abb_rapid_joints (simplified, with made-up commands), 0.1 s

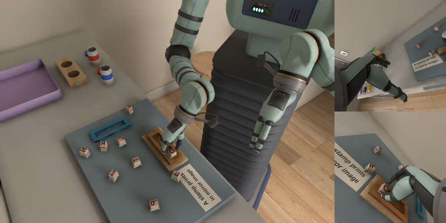R joints 17 12 -35 103 22 -111 98, 430 -123 73, -1 0 -100, 91 -41 -1, 17, tips 13 19 104, 13 60 105, 6 37 55. L joints 47 37 -46 132 83 -139 125, 392 100 260, 0 0 -100, -100 0 0, 81, tips 13 10 103, 18 -89 104, 3 -90 105. Torso joints 356. Base. Camera 843 122 735, -59 -37 -71, -53 85 0
T_ROB_R: MoveAbsJ [16.6,12.2,-35.0,103.2,21.6,-110.9,98.4], v10, fine, tool0;
T_ROB_R: g_MoveTo 16.8;
T_ROB_R: Set_thumb [13.1,19.0,104.1];
T_ROB_R: Set_index [12.9,60.0,105.1];
T_ROB_R: Set_middle [5.6,36.7,54.5];
T_ROB_L: MoveAbsJ [46.9,37.4,-46.2,131.9,82.7,-139.2,125.4], v10, fine, tool0;
T_ROB_L: g_MoveTo 80.6;
T_ROB_L: Set_thumb [12.8,10.3,103.3];
T_ROB_L: Set_index [17.8,-89.0,104.3];
T_ROB_L: Set_middle [3.4,-89.5,105.3];
Set_torso [356.0];
Set_base [0.0,0.0,0.0];

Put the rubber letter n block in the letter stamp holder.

T_ROB_R: MoveAbsJ [17.8,11.9,-31.2,104.2,24.3,-116.3,100.9], v200, fine, tool0;
T_ROB_R: g_MoveTo 20.9;
T_ROB_R: Set_thumb [13.2,15.7,104.1];
T_ROB_R: Set_index [12.9,62.5,105.1];
T_ROB_R: Set_middle [5.6,35.7,60.5];
T_ROB_L: MoveAbsJ [46.9,37.3,-46.2,131.8,82.7,-139.2,125.4], v10, fine, tool0;
